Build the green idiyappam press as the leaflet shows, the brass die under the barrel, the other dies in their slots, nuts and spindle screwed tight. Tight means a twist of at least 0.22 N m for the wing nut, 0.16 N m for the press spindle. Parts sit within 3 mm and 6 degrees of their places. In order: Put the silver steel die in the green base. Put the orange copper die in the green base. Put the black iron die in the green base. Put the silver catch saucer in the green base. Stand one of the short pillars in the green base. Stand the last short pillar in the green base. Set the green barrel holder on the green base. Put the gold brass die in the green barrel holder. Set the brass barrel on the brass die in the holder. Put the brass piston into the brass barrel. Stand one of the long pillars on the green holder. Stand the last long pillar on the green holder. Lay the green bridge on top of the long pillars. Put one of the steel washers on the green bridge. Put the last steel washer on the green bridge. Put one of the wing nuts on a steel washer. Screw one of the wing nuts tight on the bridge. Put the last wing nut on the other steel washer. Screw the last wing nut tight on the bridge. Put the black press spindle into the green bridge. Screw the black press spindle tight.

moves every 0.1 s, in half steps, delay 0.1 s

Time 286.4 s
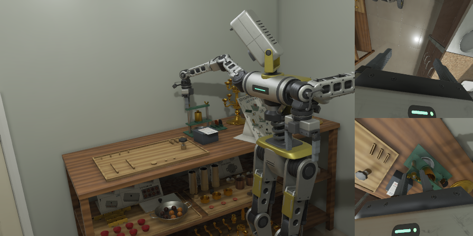C516 R505647807500600499525500597014e564573771 L592623523500600500541500409110e662564540

R500500500500606500500e499494498
R500500500500614500500
R500500500500614500496
R500500500500614500505
R500500500500614500500
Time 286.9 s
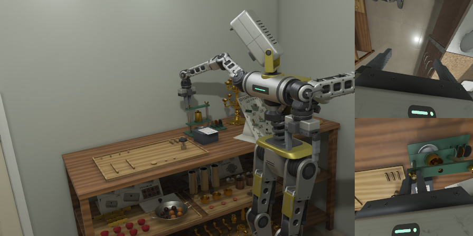C516 R505647807500600499595500530014e563571770 L592623523500600500541500409110e662564540

R500500500500614500500e496492497
R500500500500614500500
R498500501500614500500
R498500501500614500500
R498500501500614500500
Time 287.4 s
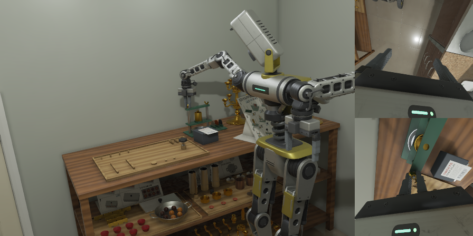C516 R505647807500600500574500432014e561568768 L592623523500600500541500409110e662564540

R498500501500614500500
R498500501500598500529e494494497
R498500501500522500500
R500502500500438500500
R502502499500394500500
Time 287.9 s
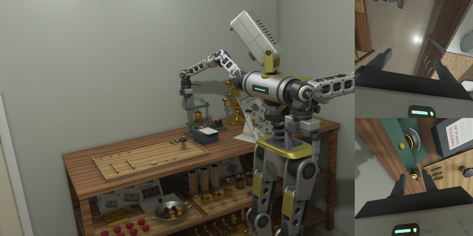C516 R505647807500600500542500409043e560567768 L592623523500600500541500409110e662564540

R499500498500386500500
R500500500500386500500
R501500502500386500500
R501500502500386500500e513518507
R500500500500386500500
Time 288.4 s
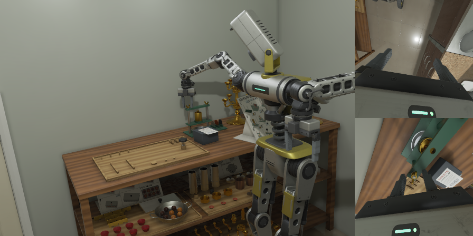C516 R505647807500600500600500491043e563570770 L592623523500600500541500409110e662564540

R499500498500386500500
R500500500500386500500
R500500500500386500500
R500500500500386500500
R500500500500386500500
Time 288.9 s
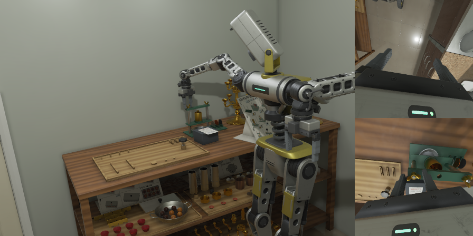C516 R505647807500600499557500582043e564573770 L592623523500600500541500409110e662564540

R500500500500394500500
R500500500500434500500e506512503
R500500500500476500500
hold
hold
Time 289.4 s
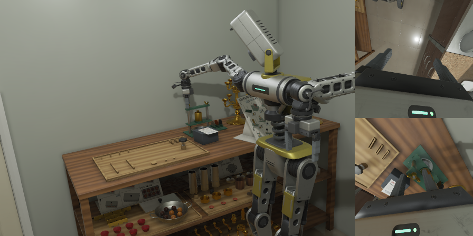C516 R505647807501600500510500599043e564574771 L592623523500600500541500409110e662564540

R500500500500546500467
R500500500500592500500
R500500500501614502500
R502500499500614500500
R502500499500614500500
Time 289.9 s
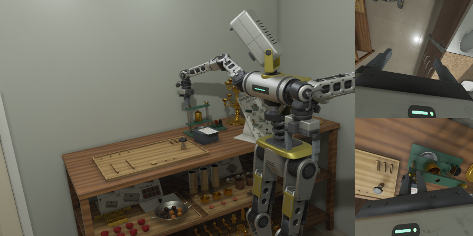C516 R505647807500600500575500566014e564572770 L592623523500600500541500409110e662564540

R502500499500614500500
R499500498500614500500e496494497
R499500498498614501500
R499500498498614501500
R499500498500614500500
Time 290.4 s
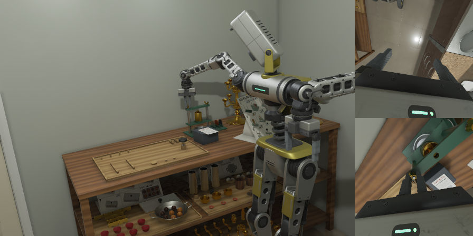C516 R505647807499600500595501468014e562569769 L592623523500600500541500409110e662564540

R499500498500614500500
R497500499498614501500e491492496
R497500499498614501500
R497500499500598500529
R497500499501522502500
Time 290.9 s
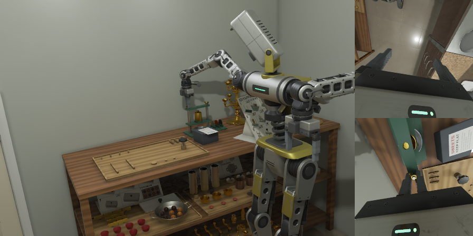C516 R505647807500600500524500403015e559566767 L592623523500600500541500409110e662564540

R497500499501438502500
R501500502500394500500
R501500502500386500500e512518510
R500500500500386500500
R500500500500386500500
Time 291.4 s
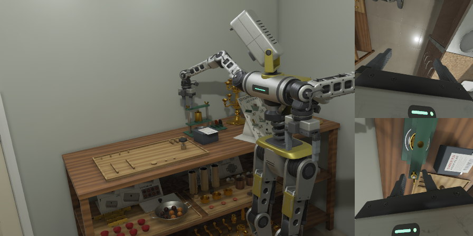C516 R504647807499600500587501451043e562569769 L592623523500600500541500409110e662564540

R500500500502386499500
R500500500500386500500
R500502500500386500500
R501500502500386500500e507516505
R500500500500386500500
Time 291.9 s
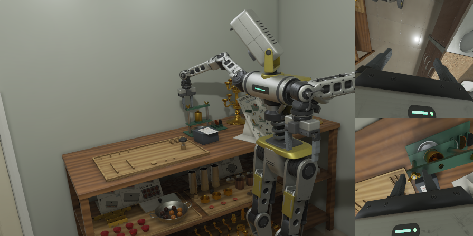C516 R505647807500600500586500551043e563572770 L592623523500600500541500409110e662564540

R500500500500386500500
R500500500500386500500
R500500500500402500467
R500500500500480500500
R500500500500564500500e502498499
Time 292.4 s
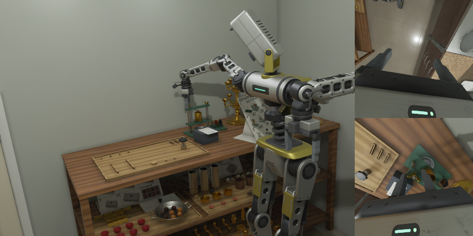C516 R505647807500600500525500597014e564573771 L592623523500600500541500409110e662564540

R500500500500606500500
R500500500500614500500
R500500500500614500496
R500500500500614500505
R500500500500614500500e496492497
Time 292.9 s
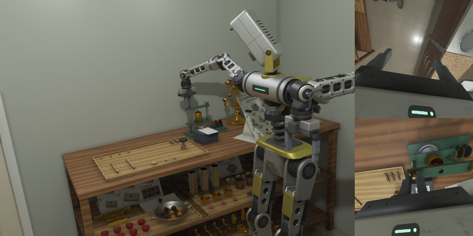C516 R505647807500600500595500530014e563571770 L592623523500600500541500409110e662564540

R499500498500614500500
R499500498500614500500
R499500498500614500500
R499500498500614500500e494492497
R497500499500614500500
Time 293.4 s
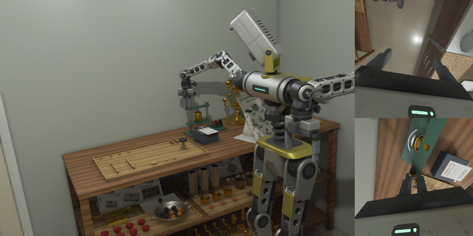C516 R505647807500600500574500432014e561568769 L592623523500600500541500409110e662564540

R497500499500614500500
R497500499501600502529
R497500499501522502500
R501500502500436500500
R501500502498394501500
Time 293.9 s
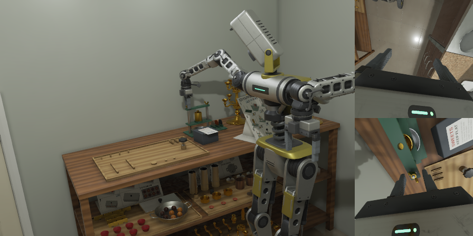C516 R505647806500600501542501409043e560566768 L592623523500600500541500409110e662564540

R500500500500386500500e514516509
R500500500500386500500
R500500500500386500500
R501500502500386500500
R500500500500386500500
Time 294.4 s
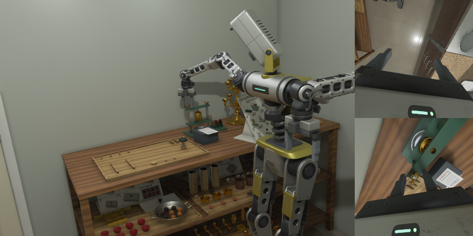C516 R505647807499600499600500491043e562570770 L592623523500600500541500409110e662564540

R500500500500386500500
R500502500500386500500e509514504
R500502500500386500500
R500500500500386500500
R501500502501388502500
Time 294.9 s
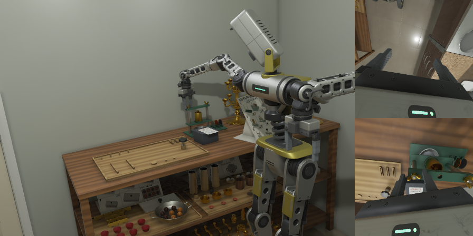C516 R505647807500600499557501582043e564573771 L592623523500600500541500409110e662564540

R500500500501394502500
R500498500500432500500
hold
R500500500
hold
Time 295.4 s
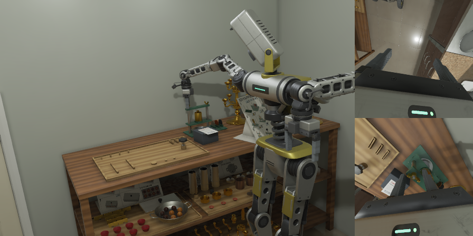C516 R505647807500600499510501599043e564574771 L592623523500600500541500409110e662564540

R500500500500500500465
hold
hold
hold
R500500500500508500500
R500500500500546500500e503504501
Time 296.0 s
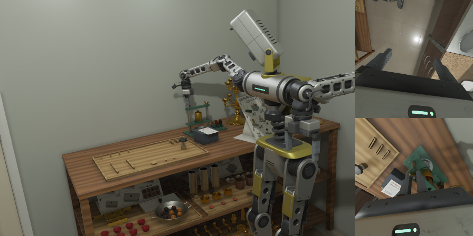C516 R505647807500600499511501599014e564574771 L592623523500600500541500409110e662564540

R500500500500586500500
R500500500500606500500
R500500500500610500500
R500500500500610500500
R500500500500610500500
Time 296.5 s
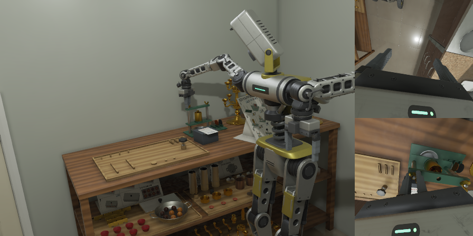C516 R505647807500600500580501560014e563572770 L592623523500600500541500409110e662564540

R500500500500610500500
R500500500500612500500e496494497
R500500500500612500500
R500500500500606500500
R500500500500570500500
